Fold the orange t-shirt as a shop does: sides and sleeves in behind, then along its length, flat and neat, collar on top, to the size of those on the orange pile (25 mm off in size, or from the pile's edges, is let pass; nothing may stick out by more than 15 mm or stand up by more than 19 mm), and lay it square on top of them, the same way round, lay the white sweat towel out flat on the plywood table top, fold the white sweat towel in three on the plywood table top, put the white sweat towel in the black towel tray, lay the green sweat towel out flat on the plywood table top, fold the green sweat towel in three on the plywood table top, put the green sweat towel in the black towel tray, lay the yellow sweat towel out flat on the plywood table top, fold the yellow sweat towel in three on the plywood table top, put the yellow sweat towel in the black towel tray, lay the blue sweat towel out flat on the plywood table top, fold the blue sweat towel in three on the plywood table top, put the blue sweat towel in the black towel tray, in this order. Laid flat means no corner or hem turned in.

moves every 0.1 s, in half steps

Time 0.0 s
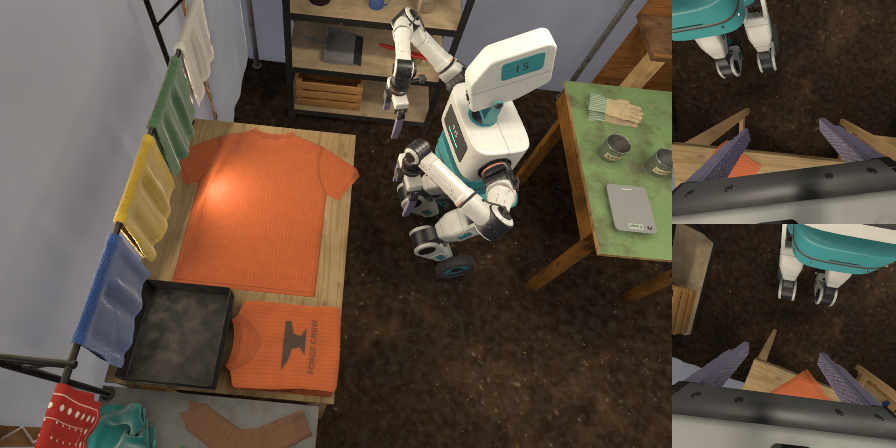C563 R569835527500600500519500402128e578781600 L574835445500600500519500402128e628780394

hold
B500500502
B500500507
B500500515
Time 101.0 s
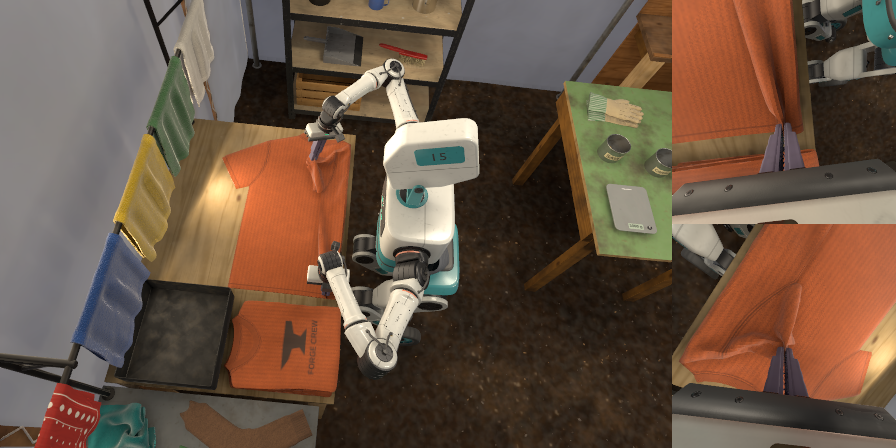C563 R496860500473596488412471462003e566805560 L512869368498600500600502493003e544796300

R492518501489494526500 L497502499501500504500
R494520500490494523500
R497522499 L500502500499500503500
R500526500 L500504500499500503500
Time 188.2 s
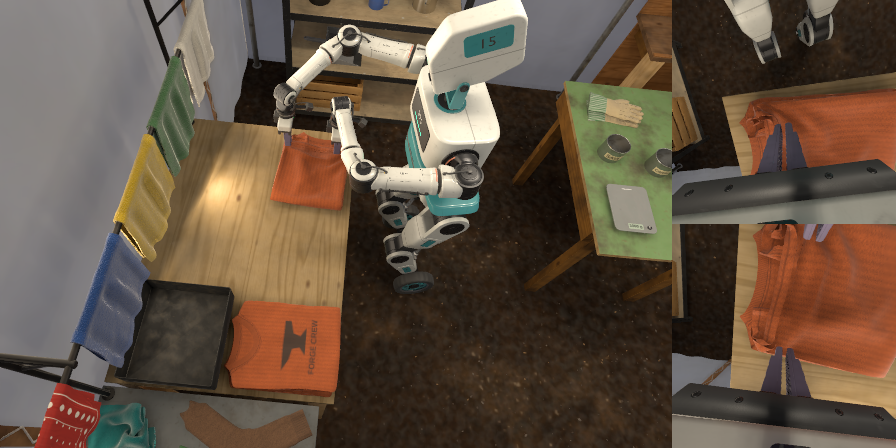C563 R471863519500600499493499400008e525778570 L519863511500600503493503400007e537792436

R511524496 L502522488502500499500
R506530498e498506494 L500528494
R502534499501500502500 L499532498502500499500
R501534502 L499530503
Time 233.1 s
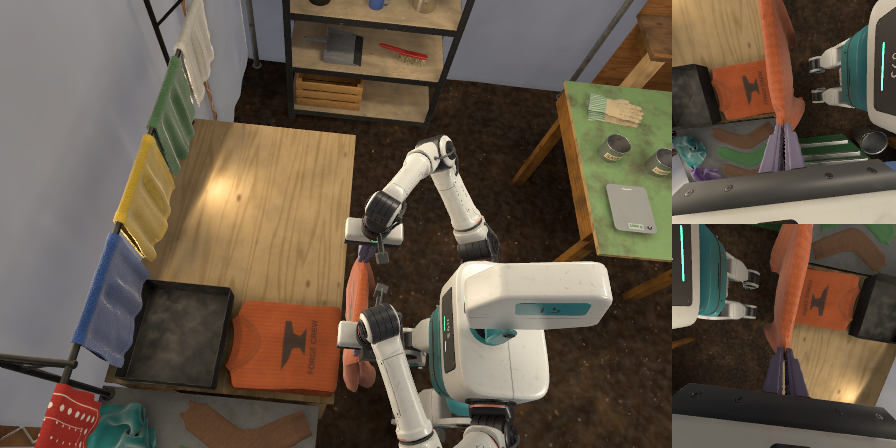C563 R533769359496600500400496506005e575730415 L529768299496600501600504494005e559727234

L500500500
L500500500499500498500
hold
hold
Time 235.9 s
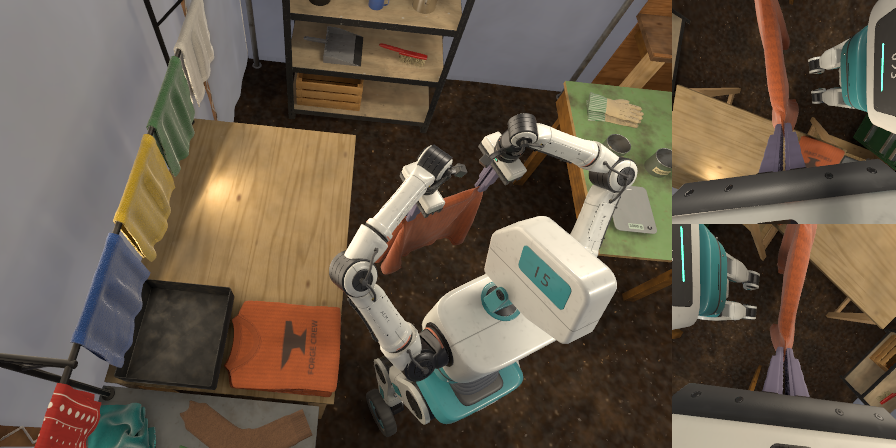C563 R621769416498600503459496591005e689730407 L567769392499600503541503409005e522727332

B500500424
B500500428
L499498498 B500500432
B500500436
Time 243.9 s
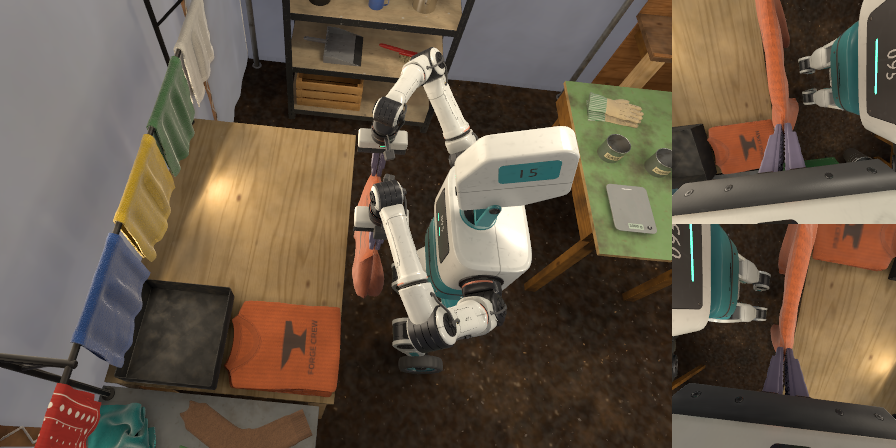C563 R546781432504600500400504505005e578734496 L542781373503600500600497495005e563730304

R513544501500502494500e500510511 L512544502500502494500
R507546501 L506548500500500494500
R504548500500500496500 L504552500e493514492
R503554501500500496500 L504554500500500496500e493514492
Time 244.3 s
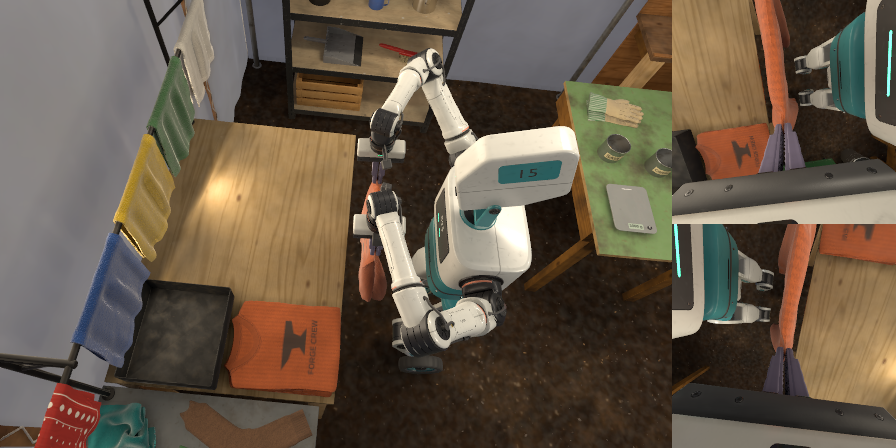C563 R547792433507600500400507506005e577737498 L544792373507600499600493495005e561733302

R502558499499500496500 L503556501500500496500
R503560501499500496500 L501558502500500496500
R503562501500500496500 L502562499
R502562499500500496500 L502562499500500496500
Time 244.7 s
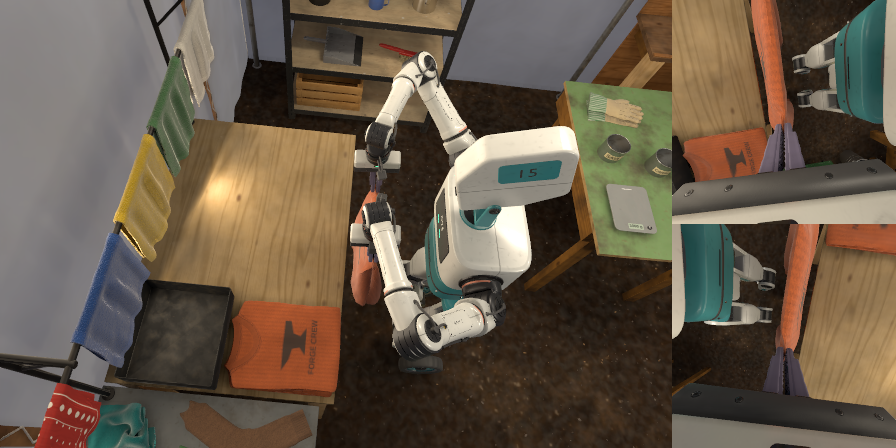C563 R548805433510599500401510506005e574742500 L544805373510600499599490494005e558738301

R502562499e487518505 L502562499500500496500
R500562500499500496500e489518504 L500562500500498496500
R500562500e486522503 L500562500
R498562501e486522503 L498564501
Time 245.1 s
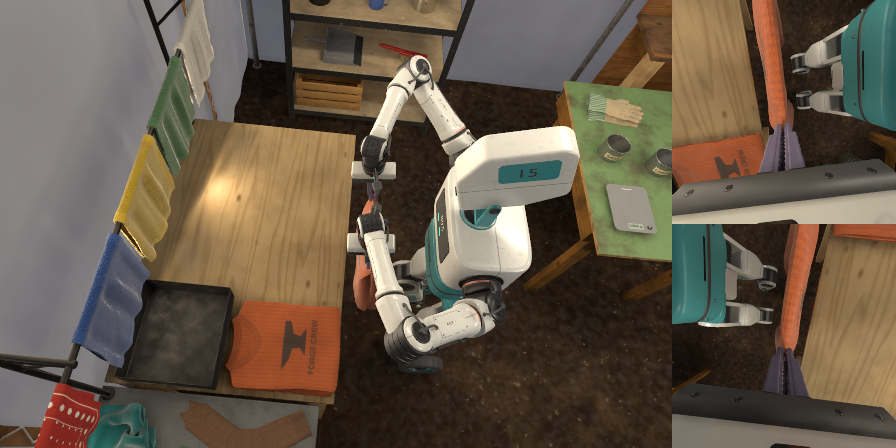C563 R548819433512599499401513506005e571746501 L544819373513599499599487495005e554743301

R496562501e486522502 L496562501
R496562500499498498500e483524500 L496562500499500498500
R494560500e482524499 L494560500
R492558501e483522496 L492558501
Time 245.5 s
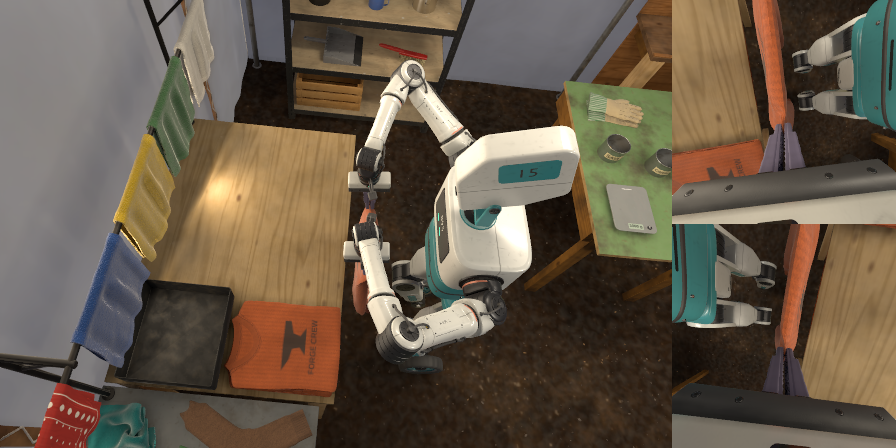C563 R546833433513599499401513505005e567751501 L543833373514599499599486495005e550749302

R492558501500500500500 L491556499
R492556501 L491554499
R489552500 L489552500e488520507
R487548501500500500500 L487550501502500499500e489520509
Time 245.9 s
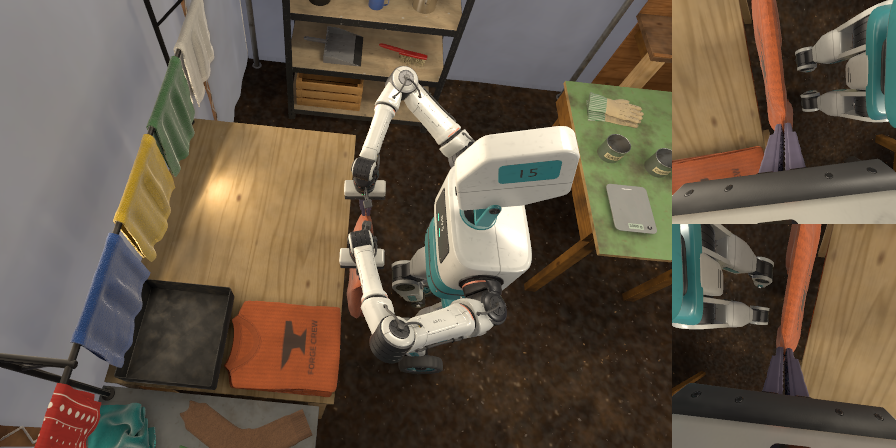C563 R544845433514599499401514505005e563756500 L541845373514599499599486495005e547754304

R486544502 L487546501
R483542500 L483542500500500500500
R481542501 L481540501
R479538502 L479538502
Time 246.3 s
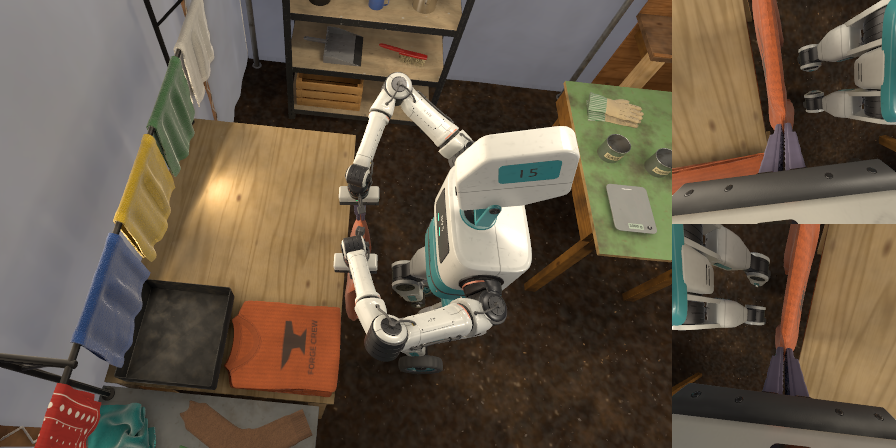C563 R541854433514599499401514505005e560761499 L537854374514599499599486495005e544759306

R478534500 L479534502
R479532502 L479532502
R481528501 L481530501
R483524500e488508487 L483524500
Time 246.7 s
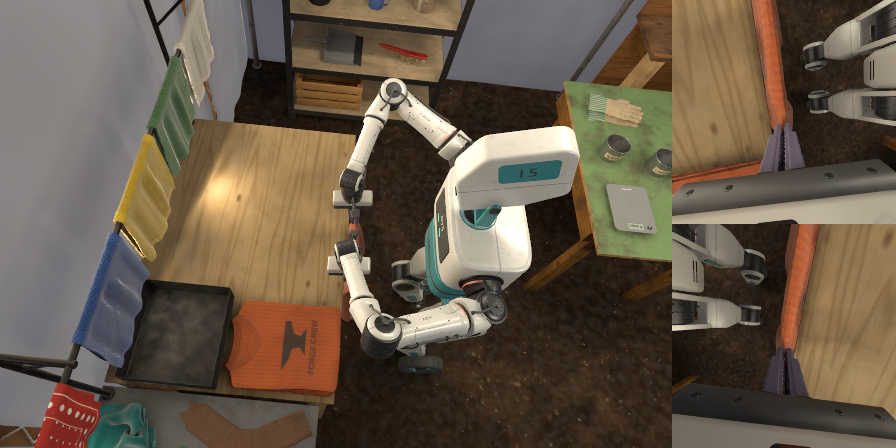C563 R536861433514599499401514505005e557765497 L533861374514599499599486495005e542764308

R489514500500500500500 L489514500
hold
hold
L500498500
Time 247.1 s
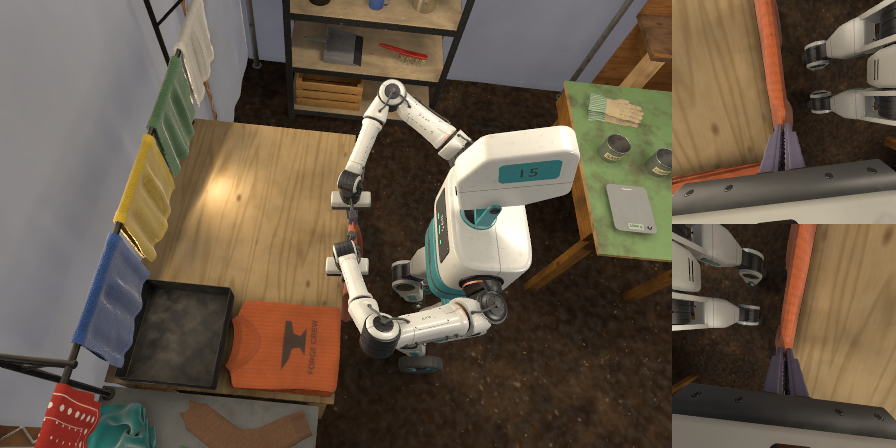C563 R535862433514599499401514505005e556765496 L532862374514599499599486495005e541765308

hold
R500500500
R492506501 L492504501
R484512502 L483510500
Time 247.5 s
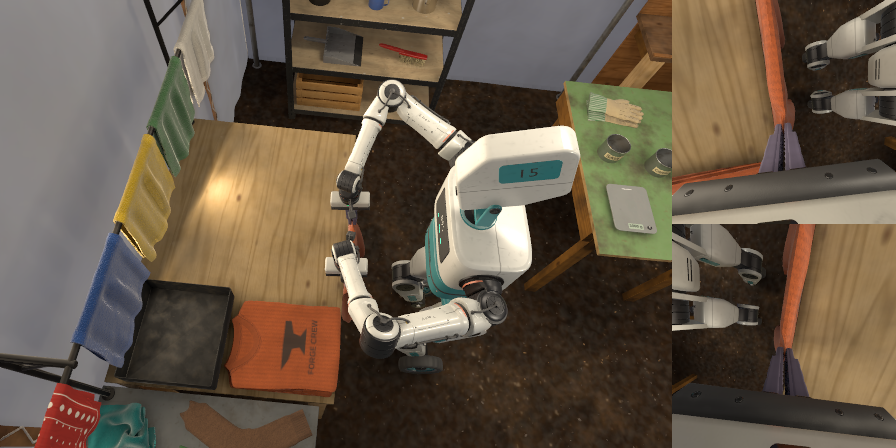C563 R534863433514599499401514505005e556766496 L531863374514599500599486495005e541765308

R479514502501500502500 L478516500500500500500
R478514500 L478516500499500503500
R477514501499500503500 L477514501
R477512503499500503500 L477512501501500502500
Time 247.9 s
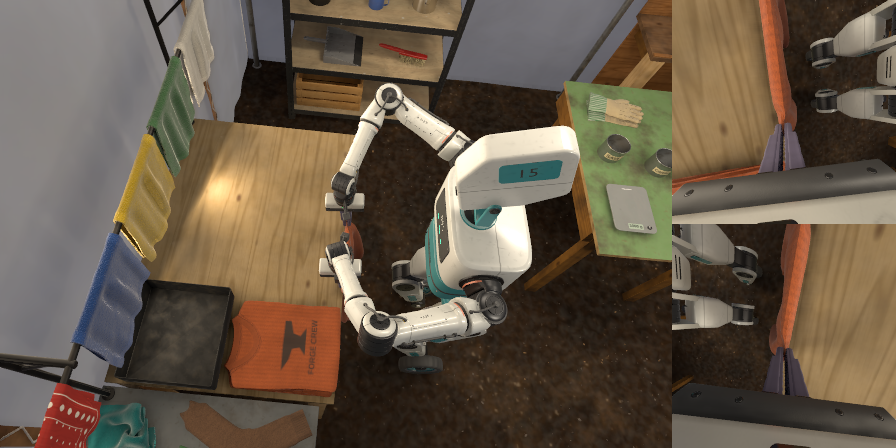C563 R529866434512599499401513506005e555768494 L526866374513599499599487495005e540768310

R477510503 L477510501501500502500
R477510501501500502500 L477510501
R475510502 L477510501499500503500
R475508502501500504500 L475508502
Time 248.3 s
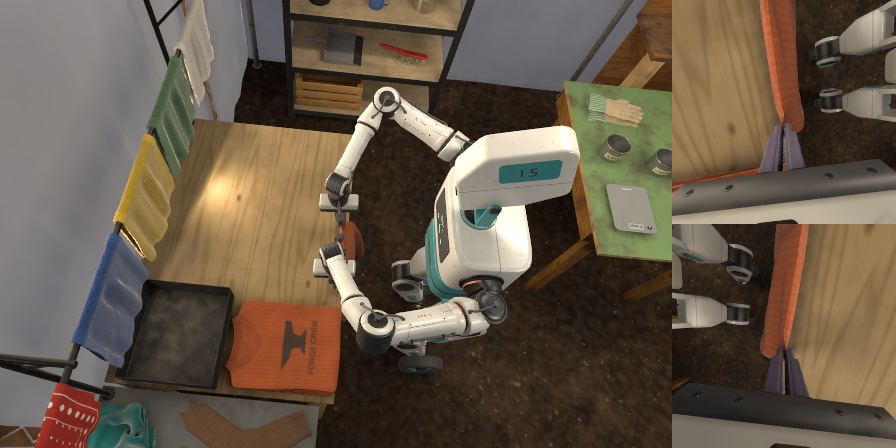C563 R524868434512599499401512506005e553770492 L521868374512599499599488495005e539770311

R475506502 L473506502500500504500
R477506501500500504500 L475504502
R475504502 L477504501501500504500
R473504502500500504500 L473504502501500504500
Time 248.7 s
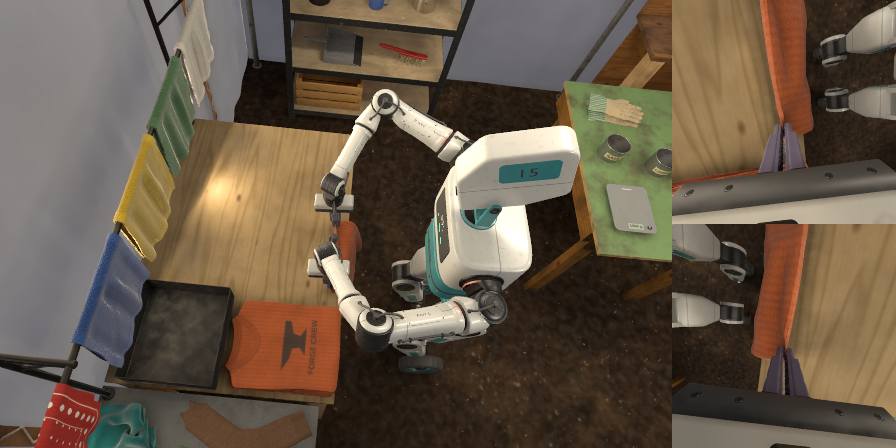C563 R519869434509600499401509506005e552771491 L516869375510600499599490494005e539772313

R470502501 L470504501500500506500
R474504500500500504500 L475504502
R473502502 L473502502500500504500
R475504502501500504500 L473502502500500504500
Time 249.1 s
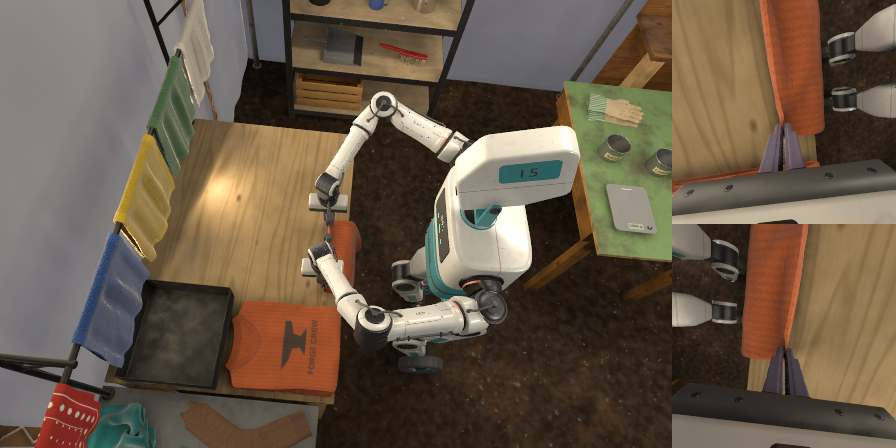C563 R514870435507600499400507506005e551772490 L510870375508600499600492494005e538773315

R473502502501500504500 L472504500
R470502501500500504500 L472504500500500504500
R473502502500500504500 L473504502501500504500
R473502502e495498487 L471502503500500504500e498498512
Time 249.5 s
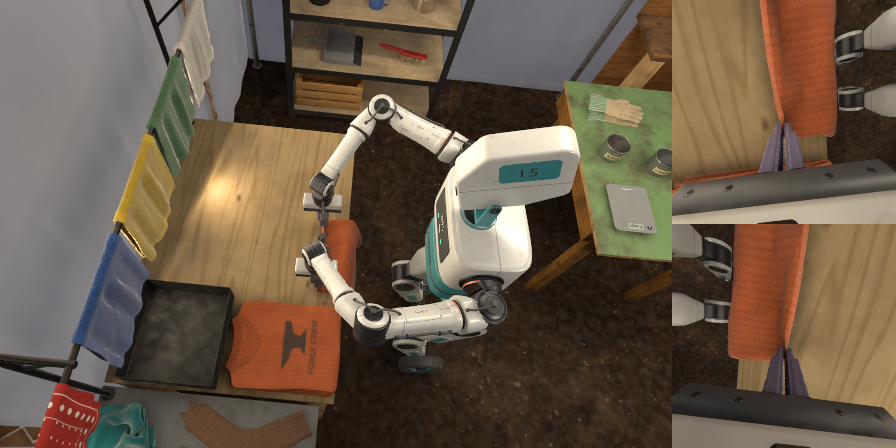C563 R508870435505600499400505506005e550773488 L504870376505600500600495494005e537774316

R473502502501500504500 L472502500500500504500
R473502502500500504500 L472500500500500504500
R471500503500500506500 L472502500500500506500
R473500502 L475502502
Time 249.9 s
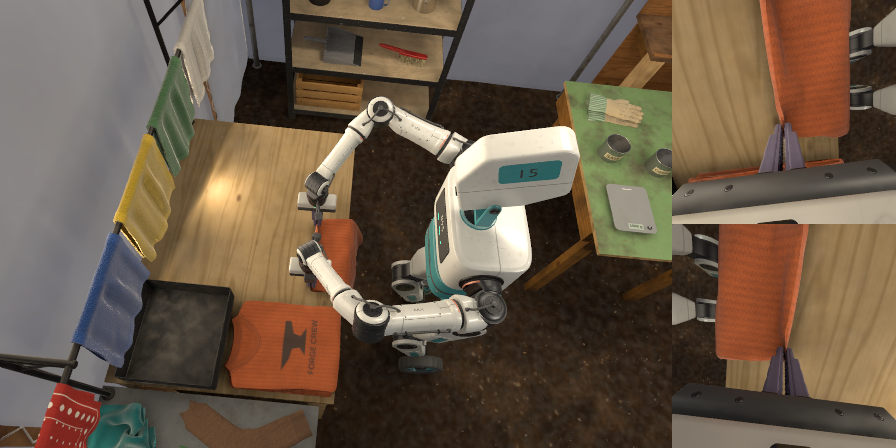C563 R502871435502600500400502506005e549773486 L499870376502600499600498494005e537775319

R472502500501500504500 L473502502500500504500
R472502500500500504500 L473502502500500504500
R473502502500500506500 L473502502500500506500
R473502502 L473502502
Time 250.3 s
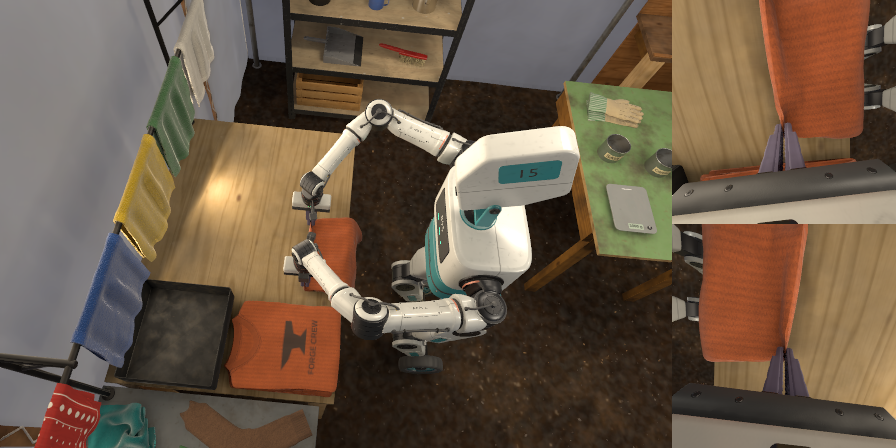C563 R496871436499600500400499506005e547775483 L493871376500600500600500494005e537776321

R473502502501500504500 L472502500501500504500
R473502502500498504500 L472502500500500504500
R473500502500498506500 L473502502500500506500
R473502502500500506500 L473502502
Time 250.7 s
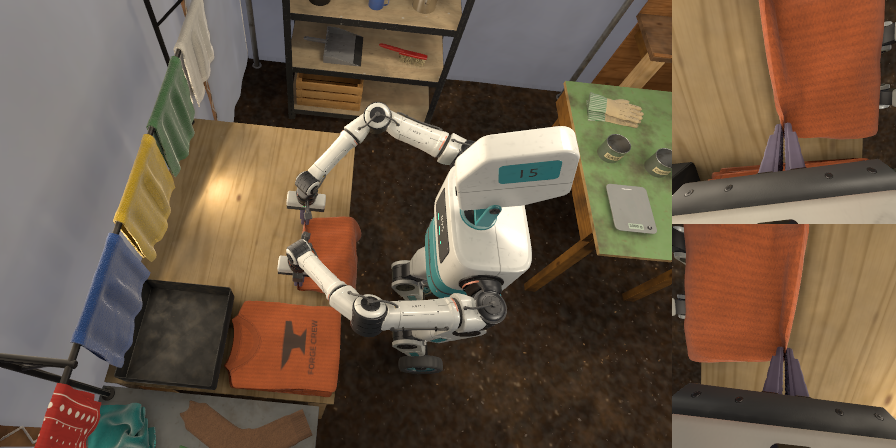C563 R491871436496600500400496505005e546776481 L487871377497600500600503494005e536778323

R475502502 L472502500500500504500
R475502502501500504500 L472502500500500506500
R473502502500500504500 L473502502
R472500500500500506500 L473502502500500504500
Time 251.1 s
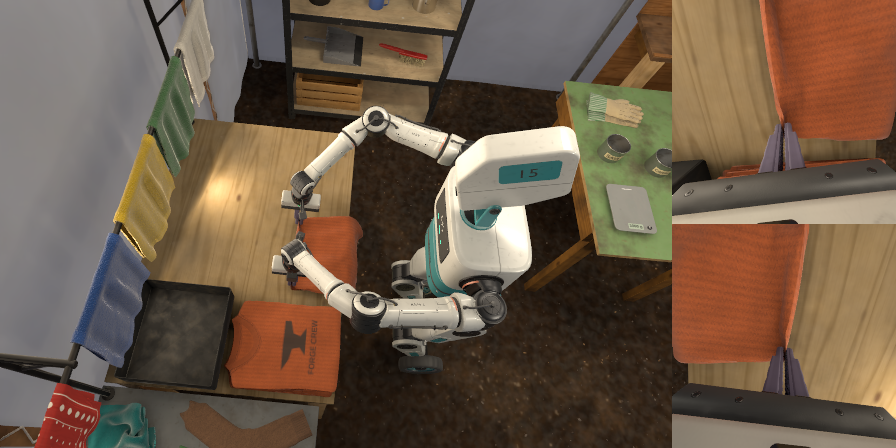C563 R485871436494600500400494506005e545777479 L482871377494600500600506494005e536779326

R473500502 L473502502500500504500
R473502502501500504500 L472502500500500506500
R472502500500500504500 L472502500
R473502502500500506500 L473502502500500504500
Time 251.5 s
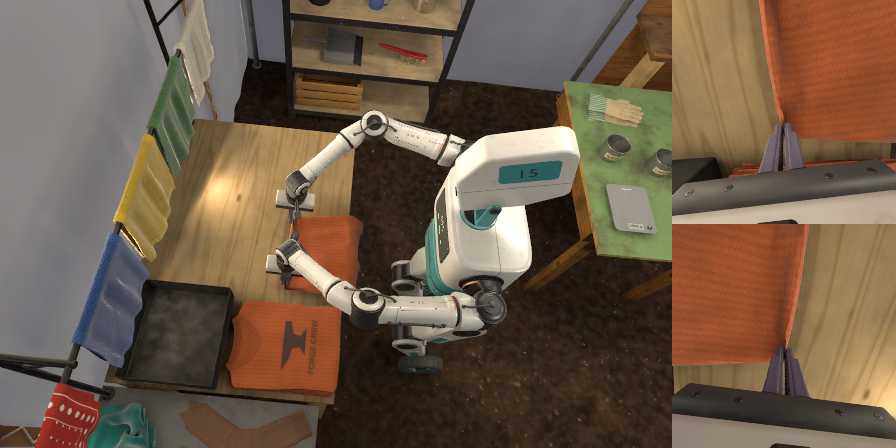C563 R479871436491600500401491506005e544779476 L476871377492600501599508494005e536781329

R473502502500500506500 L473502502500500506500
R473502502 L473502502
R472502500501500504500 L472502500500500504500
R473502502500500506500 L470502501500498504500
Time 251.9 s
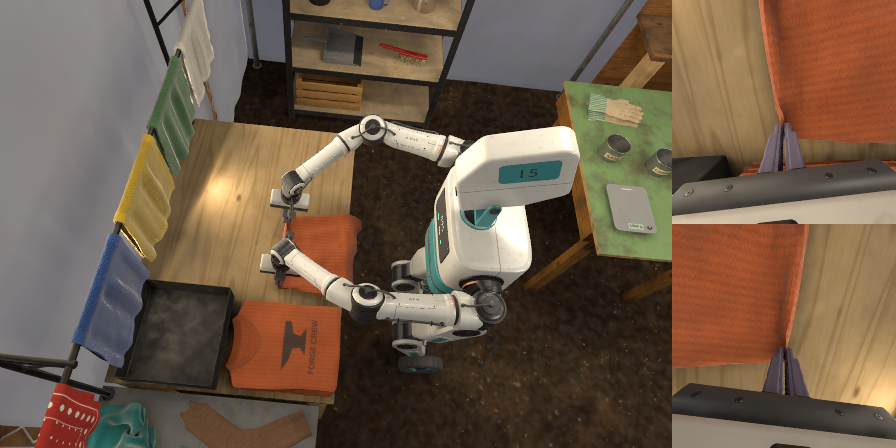C563 R474871437489599501401488506005e543781473 L470871377489599501599511494005e536783333

R473500502500500506500 L471502503500498506500
R473500502 L475502502
R481502501501500502500 L483502500
hold
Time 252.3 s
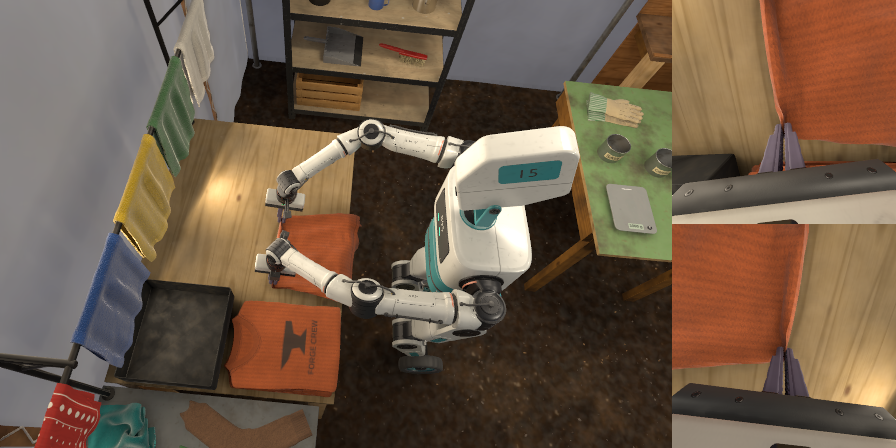C563 R469871437486599501401486506005e542782470 L466871378487599501599513495005e536786337

hold
hold
hold
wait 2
R498500501500500500510 L496500500501502502510
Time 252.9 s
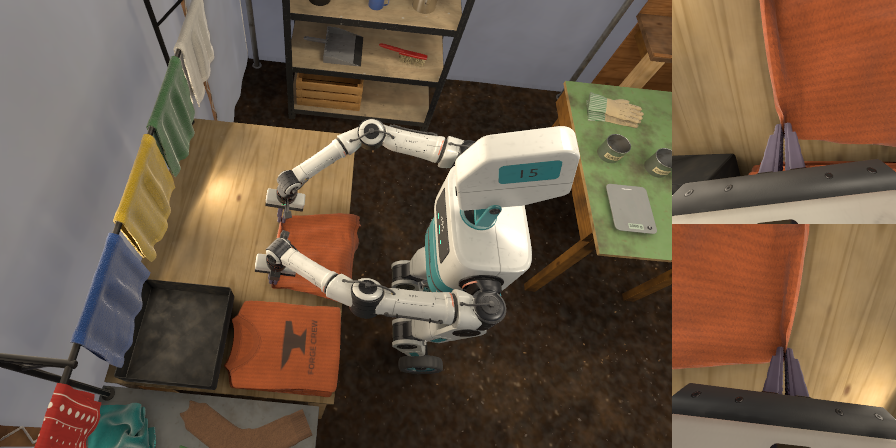C563 R469871437486599501401486506005e542782470 L466871378487599501599513495005e536786337

R496498500500500500524 L494498500501502502524
R496496500 L496496500
R498492501501500502527 L498492501498500501527
R501478502501498504500 L502478499500500504500
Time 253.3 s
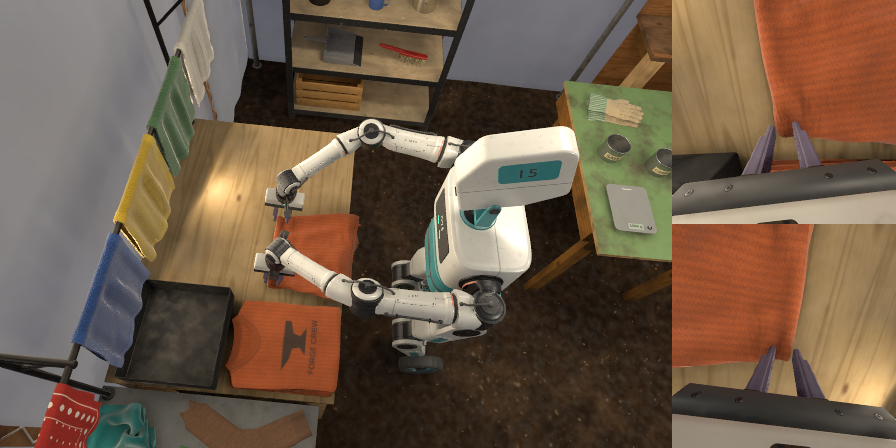C563 R469870437486599501401486506032e542782470 L465869378486599501599514494032e536785337

R505464502500498506503 L506464498500502506500
R512446504500498506500 L512448493500504506503
R516438507500496506500e519448537 L517440493500504506504
R520448507499494509500e524450542 L520448490502506510500
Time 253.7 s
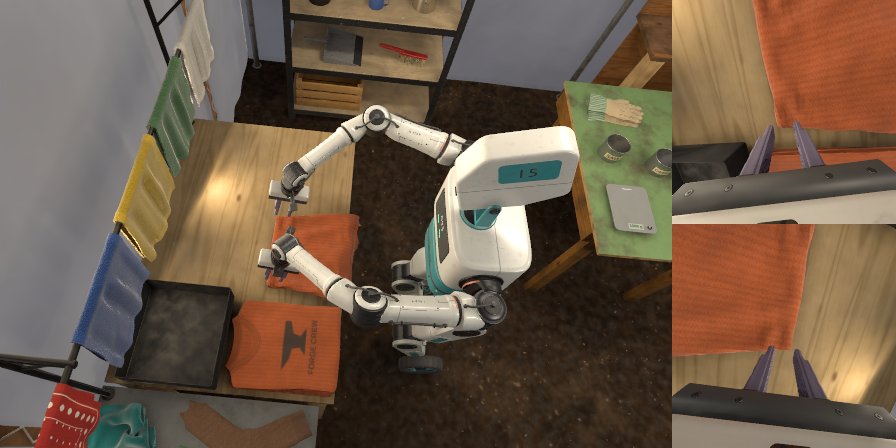C563 R471858438480598501402480503035e545773477 L468858376480598502597520491036e536776328

R525464507498492512500 L523466488503508512500e512450444
R532480511498488516500 L529478486504512516500
R539486512497486519500 L539484484507514517500
R551488514497484520500 L548488481507516519500
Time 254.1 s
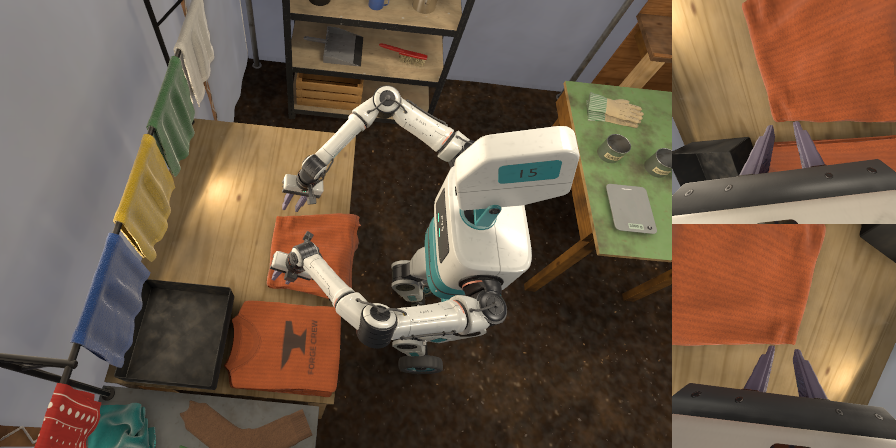C563 R479853441467594497406467495035e552766489 L475853373468594507593533484036e540766314

R557488514496482521500 L556492479506516519500
R567492516496482521500 L565492478506518519500
R571494516496482521500 L571494478506518521500
R576496517496482521500e577528579 L576496476506518521500e542502418
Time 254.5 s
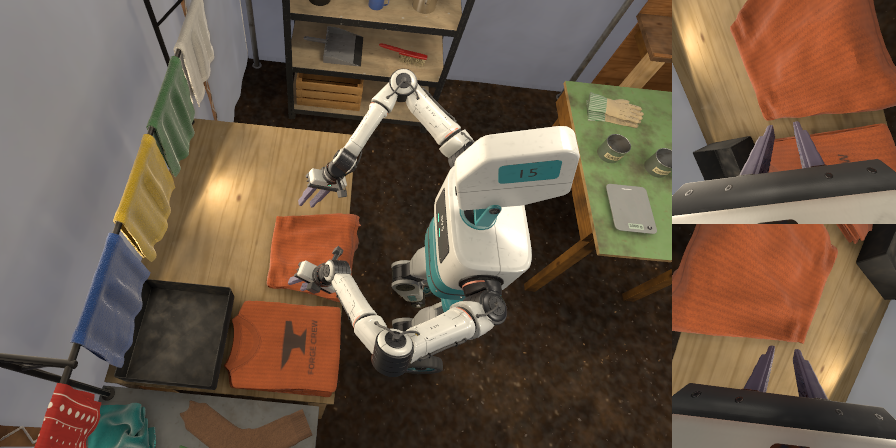C563 R493851445453587488414451484035e566764506 L489851368454587517583549474036e547760297

R578496518496482521500e587542577 L578496473506518521500e545524413
R578498518496482521500e596548571 L574496474506518521500e549534413
R576498517496482521500e603556564 L573498477506518521500e554548416
R571500516496482521500 L570502476508520520500e566566413
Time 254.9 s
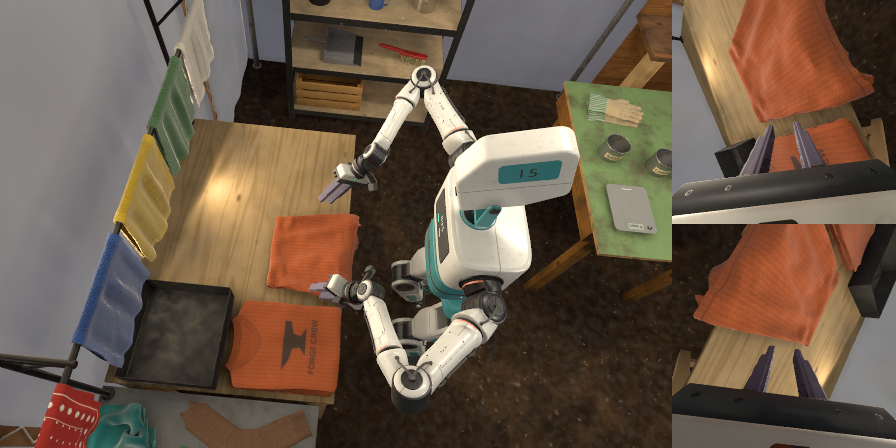C563 R510851449441578478427437475035e587775522 L505851362443577528570563467036e558767278

R567500516494482522500 L566502477510520520500e581580413
R565504517491482521500 L561504475512518519500e597580420
R561508517490482519500 L555506476512518519500
R541506511493486514500 L538506482510514513500
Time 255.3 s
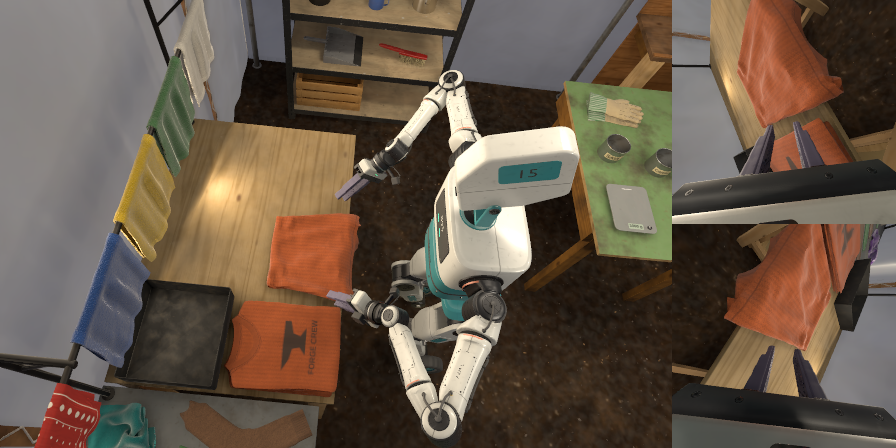C563 R524851452433566465441425470035e614785529 L518851357438566543555575464036e578783261

R522506506496492506500 L520506492505506507500e544520480
R510506504497496503500 L511506496503504503500e527514491
R509506505497498503500 L510504498503504503500e525514492
R510504504497498503500 L510502498503504503500e527518491
